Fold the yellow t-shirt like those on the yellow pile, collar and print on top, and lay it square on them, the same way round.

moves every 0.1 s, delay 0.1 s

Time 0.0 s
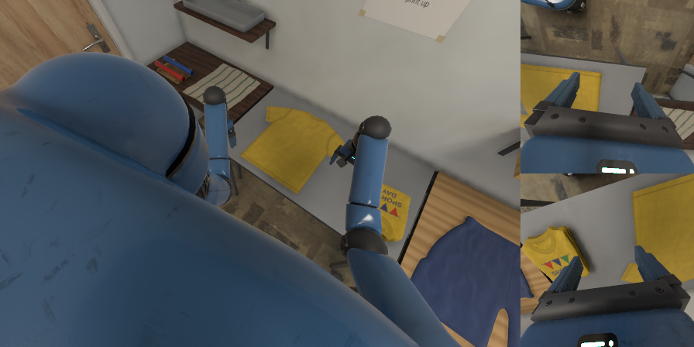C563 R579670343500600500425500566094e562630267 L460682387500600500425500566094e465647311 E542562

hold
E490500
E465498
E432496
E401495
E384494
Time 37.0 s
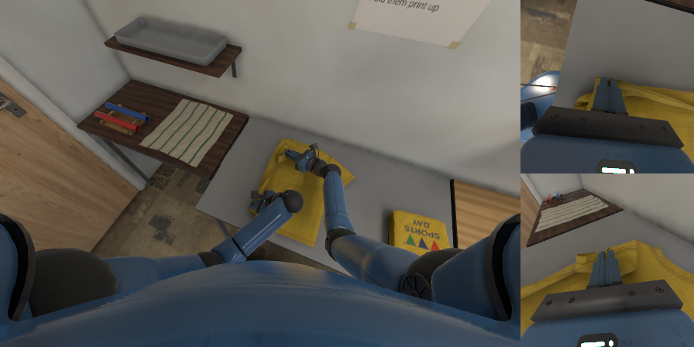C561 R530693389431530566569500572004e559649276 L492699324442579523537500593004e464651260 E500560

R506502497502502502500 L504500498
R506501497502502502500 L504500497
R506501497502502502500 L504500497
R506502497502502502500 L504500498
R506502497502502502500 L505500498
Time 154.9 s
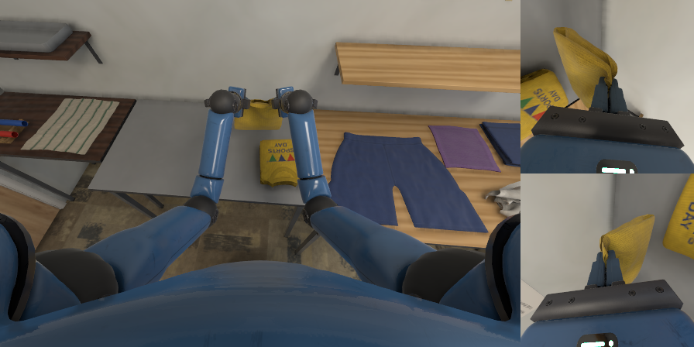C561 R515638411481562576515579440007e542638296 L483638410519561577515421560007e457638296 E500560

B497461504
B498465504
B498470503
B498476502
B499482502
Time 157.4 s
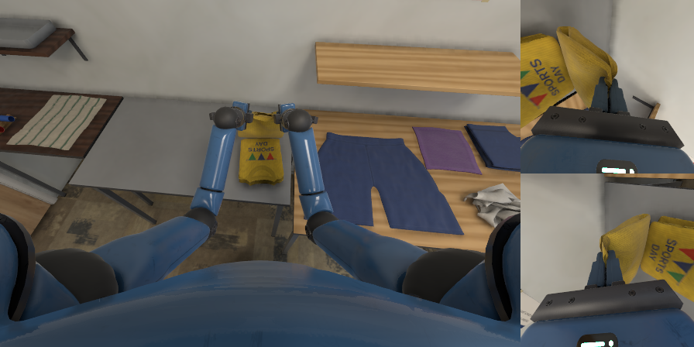C561 R519649402484561578512579440007e545645285 L486649403522561576517421559007e456643287 E500560

R500505483 L499505482
R499506483 L499506482500500499500
R499506484 L499506483501500499500
R500506485501500500500 L500506485
R500507486502500500500 L500507486501500500500
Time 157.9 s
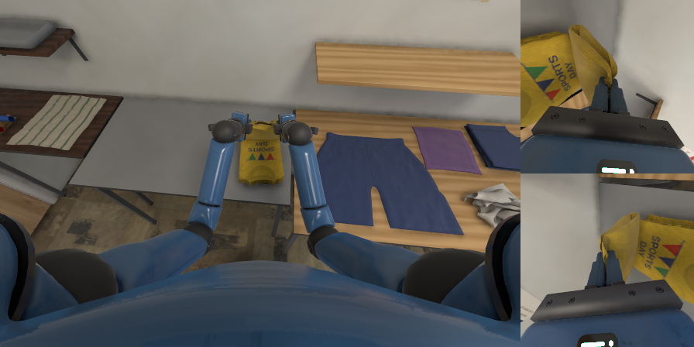C561 R519652393484560578512580441007e546649276 L486653394523560577517420558007e455648277 E500560

R499508487502500501500 L499507487502500500500
R499508487502500501500 L499508487502500499500
R499508486502500500500 L500508487502500499500
R500508486502500500500 L500508487
R500508488 L499508487501500500500
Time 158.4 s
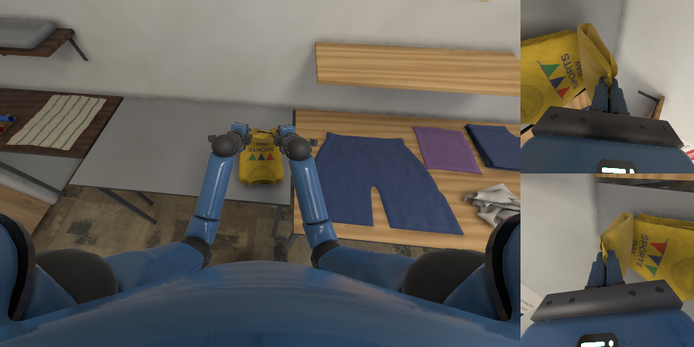C561 R518657385484557581511582444007e548652266 L486657387523557579516418555007e453651268 E500560

R499508489501500500500 L499508489502500500500
R499507491502500500500 L499507491
R500506492 L499505492501500499500
R500504494 L500504494
R499503496 L500503496
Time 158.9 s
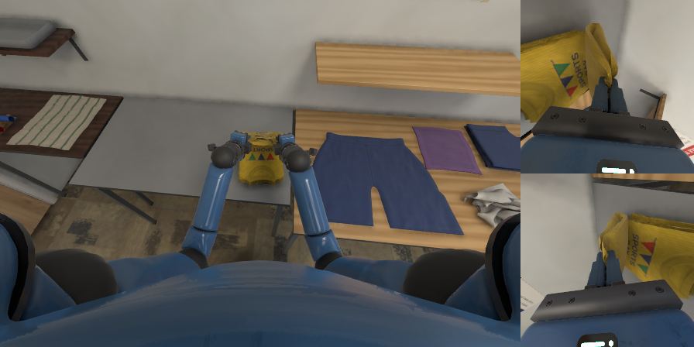C561 R518661381484555582511584446007e550653260 L486661382524555580515416553007e451652262 E500560

hold
hold
L500500500
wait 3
R500500499
hold
hold
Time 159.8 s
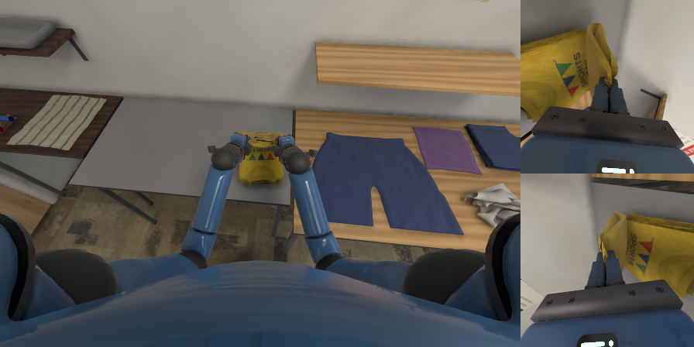C561 R518661380484555582511584446007e550653259 L486661382524555580515416553007e451653261 E500560

hold
R499501498501500500500 L500501498501500500500
R499503496502499501500 L499503496
R500505493 L499505493502500500500
R500506492502500500500 L499507491502500499500
R499509490503500500500 L499509490502500499500
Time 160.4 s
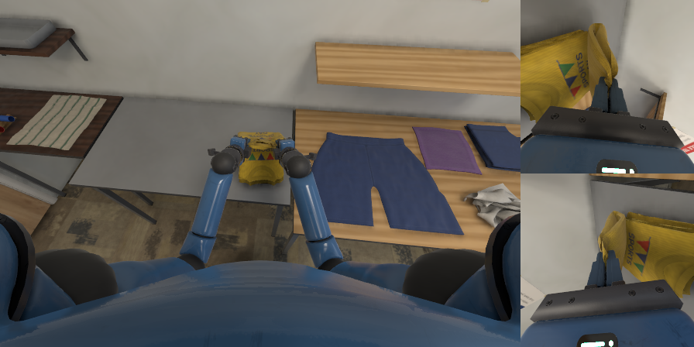C561 R518664378483553583511585448007e551654255 L485664379524553582515415551007e450653257 E500560

R499510489503500501500 L499510489503500499500
R499511488503500501500 L499512488503500499500
R499511489504500501500 L499512489503500499500
R499512490504500501500 L499511490504500499500
R499513490503500500500 L499512490504500499500
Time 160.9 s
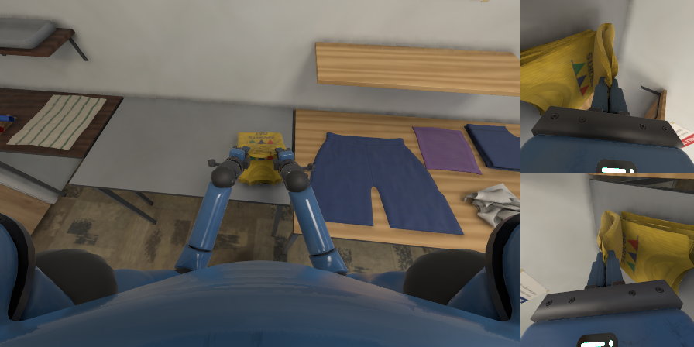C561 R517670372482547587509588454007e554654246 L485670373525547585513412545007e447654248 E500560

R499513490503500500500 L499513490503500499500
R499512491504500501500 L500512490503500499500
R499513491504499501500 L500513490504500499500
R499513491504499501500 L499513491504500499500
R500513491504500501500 L499513492504500499500
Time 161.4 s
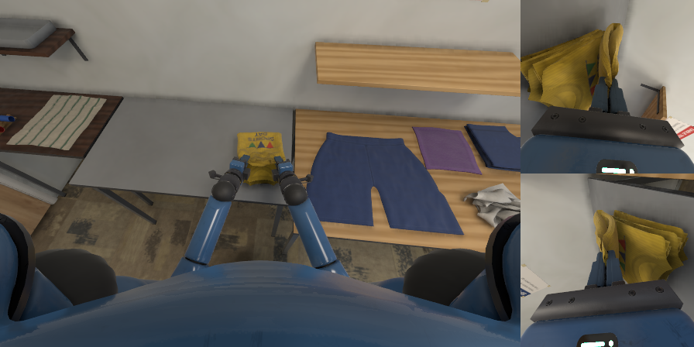C561 R517677367481540589508591460007e556654239 L485677368526541588512409539007e445654240 E500560

R500513492504500501500 L500514492503500499500
R500514492504500500500 L500514492503500499500
R500514493503500500500 L500513493504500499500
R500512494503500501500 L500512493504500499500
R500510495503500501500 L500511495503500499500
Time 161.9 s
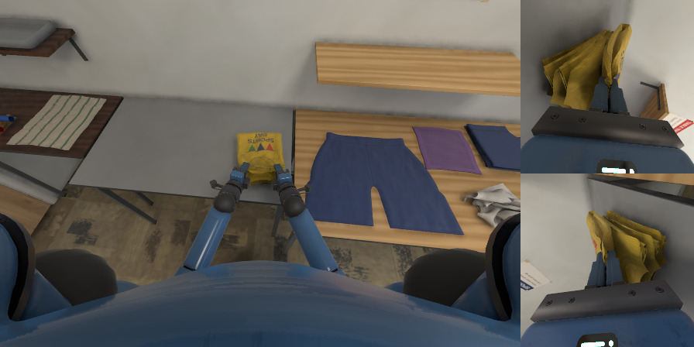C561 R517685363480534592507594467007e558653235 L485685364526534590510406533007e443654236 E500560

R499508496 L500508497502500499500
R499505498501500500500 L499505497
R500503499501500500500
L500501499
hold
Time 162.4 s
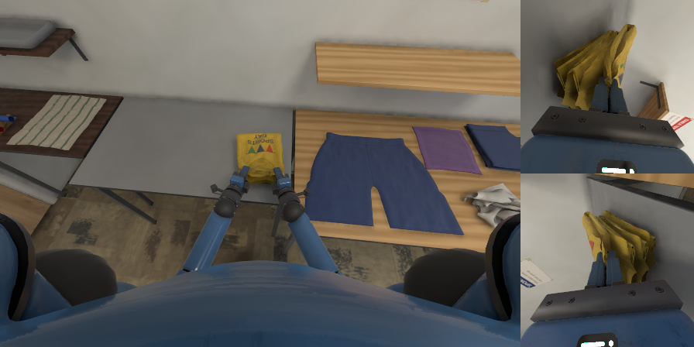C561 R516688362480532593507595469007e559653235 L484687363526532591509405531007e443654235 E500560

hold
R500499500
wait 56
R500500498 L500500499
R501501497 L500501497
R501501496500501500500 L500502496
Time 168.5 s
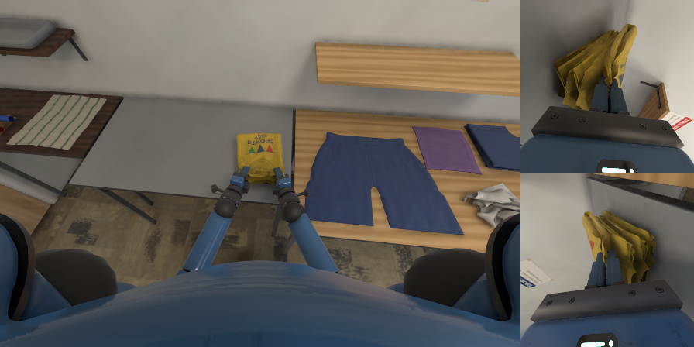C561 R517688361480532593506595469007e559653234 L484688362526533591509405531007e443654235 E500560

R501502496 L500502496
R501502496 L500502496
R500501497 L500502497
R500500498
hold
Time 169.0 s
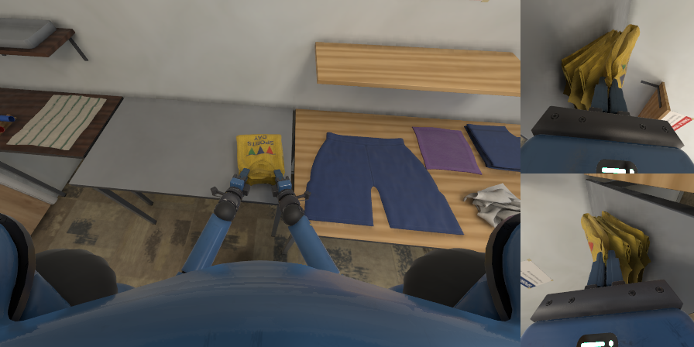C561 R517688359481532593506595468007e560653233 L484689361526532591509405531007e442653234 E500560

hold
R500500500
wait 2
R499499500500500500514 L501498500500500499513
R499498501500500499518 L502496500500500499517
R499496501 L501495500
R499495501 L501495501
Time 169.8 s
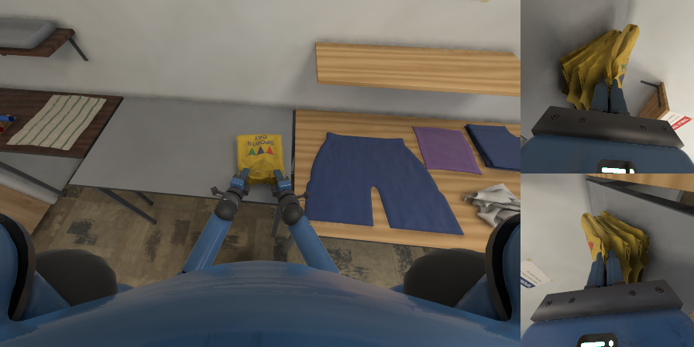C561 R517688360481532593507595468022e560653233 L485688361527532591509405531014e442653234 E500560

R500497501
hold
R500500498499500500500 L500500498
R500500496 L499500496499500500500
R500500495499500500500 L499500495
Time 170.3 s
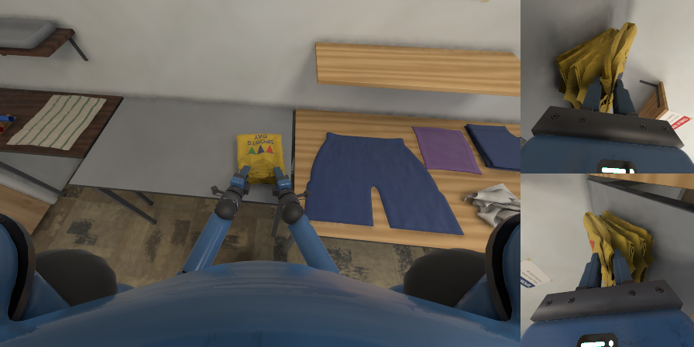C561 R517687359481533592507594467025e560653233 L485687360527533591509405531024e442653233 E500560

R500500495499500500500 L500500495499500501500
R500500495499500500500 L500500495499500501500
R500501496499500500500 L500501495499500500500
R499501498499500500500 L500501497499500500500
R500500499
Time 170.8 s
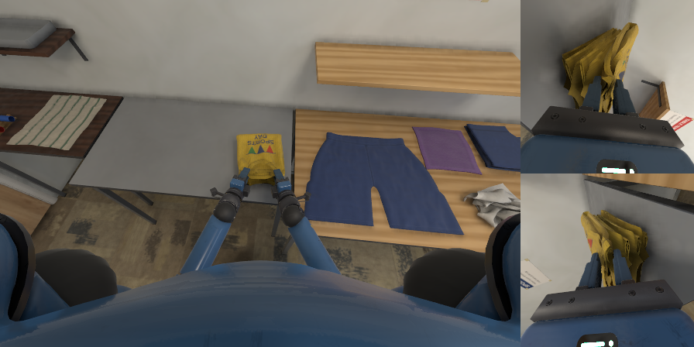C561 R517687357481535592507594466025e561653232 L485687358526535590509406533024e441653232 E500560

R500499500
hold
hold
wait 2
R500500498 L500500498
R500500496 L500500496
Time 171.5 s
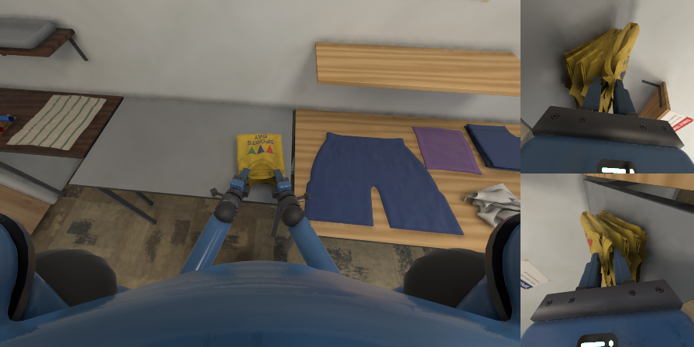C561 R516687357481535592507594466025e561653231 L485687358526535590509406534024e441653231 E500560

R500501493 L500500493
R500501490 L499500491499500501500
R499500489499500500500 L499501489
R499499488 L499500488499500501500
R500500487498500499500 L499499487498500501500
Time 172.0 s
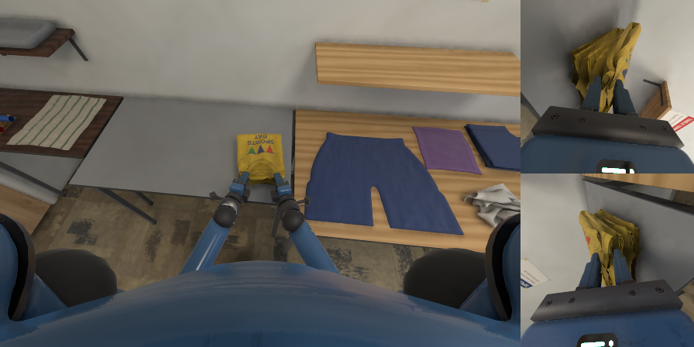C561 R516688350481537591507593464025e563652228 L485687352526537589511407535024e439652227 E500560

R499499487497500499500 L500499486498500501500
R499498488497500500500 L500499488498500500500
R499498489497500500500 L499498490497500501500
R499497492496500499500 L500497492496500501500
R500495494495500499500 L500495494495500501500
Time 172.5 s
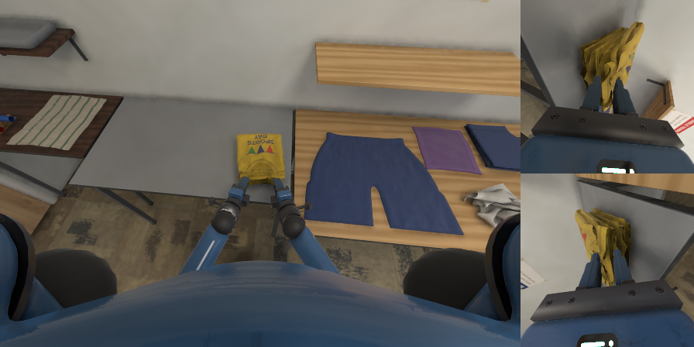C561 R516687345482542589508591459025e566651225 L484686346525542587512409540024e436651223 E500560

R500493496495500499500 L500493496494500502500
R499491496495500499500 L500491496494500502500
R499489497495500499500 L500489497495500501500
R500489497495500499500 L500489498496500501500
R500491498496500499500 L500491498497500501500
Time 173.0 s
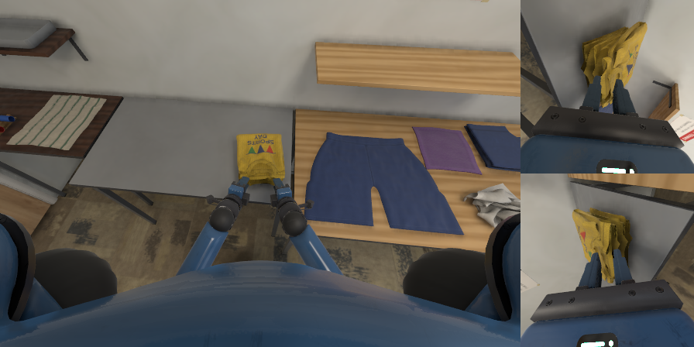C561 R516682343483551584510586450025e567651225 L484682344524551583514414549024e436651223 E500560

R500494499 L500494499498500501500
R500497500499499500500 L500496500
L501499500499500500500
hold
hold
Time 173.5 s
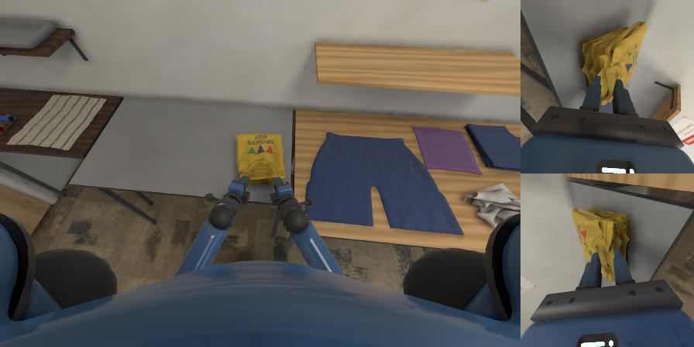C561 R516680343482553583511585448025e566651225 L485680344524553581515415551024e436651224 E500560

R500497503501501500503 L497498500500500500503
R499493505501501500511 L494496499500500500511
R498490508502500500500 L490494498499499501500
R498488510503499500523 L488493497499499501520
R498486513504500501500 L486492496499499500500
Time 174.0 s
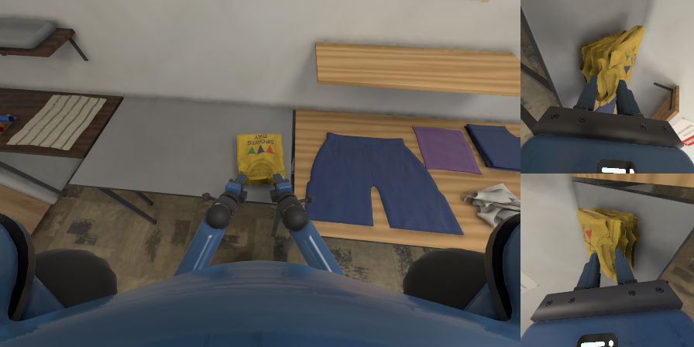C561 R515675347482550585511587452048e565652227 L480677343522554581515416552044e437651222 E500560

R497484516505500501518 L485491496498499500510
R496483519506499501500 L484491497
R496484520506499501511 L484491497498499501509
R496487522506500501500 L484491496498499501500
R496491523505501501505 L484491496498499500510
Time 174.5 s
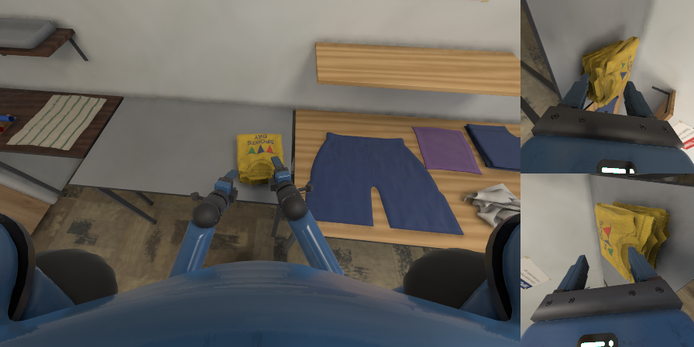C561 R513668357481541589509591460072e560653233 L472673341521557579515418555063e439650218 E500560

R496493523505502501500 L484491496498499500500
R496494524505502501504 L484491497498499501509
R495495525505502501500 L484491497
R495496525505502501505 L485491497499499501508
R495496526505502501500 L486491497498499501500
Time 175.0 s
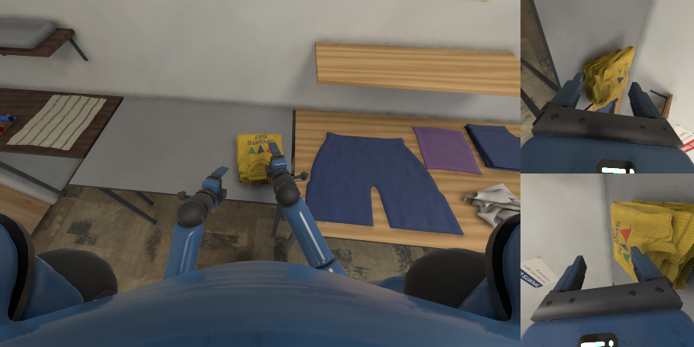C561 R510665370483531593506595469086e555654244 L463668339519560578515420558090e443649215 E500560

R496496526504502501504 L487493497498499500503
R496497526504502501500 L490495498
R495497526505502500504 L493496498
R495497526505502500500
R496498526504502501500
